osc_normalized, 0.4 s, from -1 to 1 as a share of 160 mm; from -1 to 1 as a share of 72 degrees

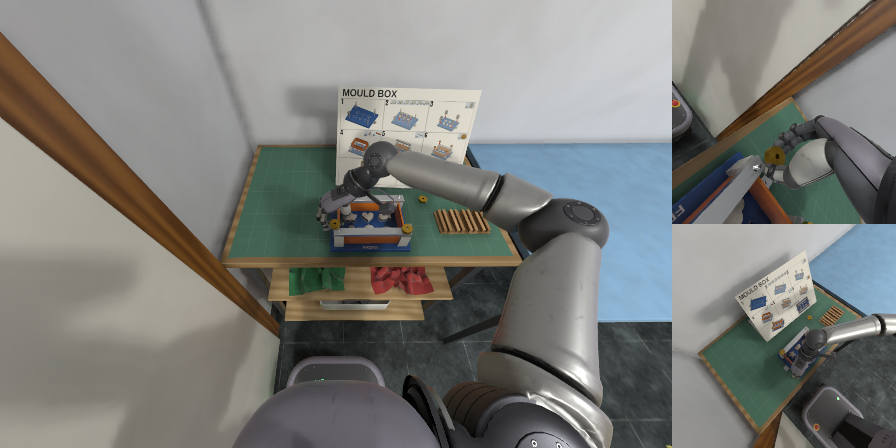R 458 3 888, 0 0 -100, -15 99 0, 20, tips 13 21 104, 20 55 105, 6 54 105, -9 36 47. Base. Head 0 54. Camera 124 -2 1351, 58 0 -81, 0 -100 0

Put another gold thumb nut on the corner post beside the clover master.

[0.004, -0.045, -0.026, -0.001, 0.001, 0.042, 0.87, 0.000, 0.000, 0.000, 0.000, 0.000, 0.000, 0.000, 0.000, 0.000, 0.000, 0.000, 0.000, 0.000, 0.000, 0.000, 0.000, 0.000]
